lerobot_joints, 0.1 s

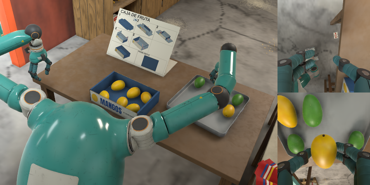R joints 130 84 -91 59 101 -83 -68, 651 -501 921, 26 -5 -97, 33 94 4, 44, tips 0 -31 145, 12 31 147, -12 30 146. L joints 135 115 -74 127 -61 105 28, 353 358 953, -1 0 -100, 95 -30 -1, 39, tips 0 29 145, 12 -27 146, -12 -27 146. Torso joints 308. Base. Camera -627 -400 1839, 74 19 -64, 29 -96 5
{"right_j1.pos": 130.4, "right_j2.pos": 84.3, "right_j3.pos": -91.2, "right_j4.pos": 59.1, "right_j5.pos": 100.5, "right_j6.pos": -82.9, "right_j7.pos": -67.5, "right_grip.pos": 35, "right_thumb_x.pos": 0.0, "right_thumb_y.pos": -31.2, "right_thumb_z.pos": 145.1, "right_index_x.pos": 11.5, "right_index_y.pos": 31.0, "right_index_z.pos": 146.5, "right_middle_x.pos": -11.5, "right_middle_y.pos": 29.5, "right_middle_z.pos": 146.3, "left_j1.pos": 134.7, "left_j2.pos": 114.9, "left_j3.pos": -73.9, "left_j4.pos": 126.6, "left_j5.pos": -61.0, "left_j6.pos": 104.5, "left_j7.pos": 28.1, "left_grip.pos": 31, "left_thumb_x.pos": 0.0, "left_thumb_y.pos": 28.8, "left_thumb_z.pos": 145.0, "left_index_x.pos": 11.5, "left_index_y.pos": -27.4, "left_index_z.pos": 146.5, "left_middle_x.pos": -11.5, "left_middle_y.pos": -27.5, "left_middle_z.pos": 146.4, "t1.pos": 308.0, "forward.pos": 0.0, "left.pos": 0.0, "turn_left.pos": 0.0}

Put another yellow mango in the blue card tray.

{"right_j1.pos": 131.5, "right_j2.pos": 89.4, "right_j3.pos": -89.2, "right_j4.pos": 76.2, "right_j5.pos": 99.8, "right_j6.pos": -82.8, "right_j7.pos": -52.6, "right_grip.pos": 23, "right_thumb_x.pos": 0.0, "right_thumb_y.pos": -19.1, "right_thumb_z.pos": 142.3, "right_index_x.pos": 11.5, "right_index_y.pos": 20.9, "right_index_z.pos": 144.5, "right_middle_x.pos": -11.5, "right_middle_y.pos": 19.7, "right_middle_z.pos": 144.3, "left_j1.pos": 134.7, "left_j2.pos": 114.9, "left_j3.pos": -73.9, "left_j4.pos": 126.6, "left_j5.pos": -61.1, "left_j6.pos": 104.5, "left_j7.pos": 28.0, "left_grip.pos": 31, "left_thumb_x.pos": 0.0, "left_thumb_y.pos": 28.3, "left_thumb_z.pos": 144.8, "left_index_x.pos": 11.5, "left_index_y.pos": -27.0, "left_index_z.pos": 146.5, "left_middle_x.pos": -11.5, "left_middle_y.pos": -26.8, "left_middle_z.pos": 146.5, "t1.pos": 308.0, "forward.pos": 0.0, "left.pos": 0.0, "turn_left.pos": 0.0}
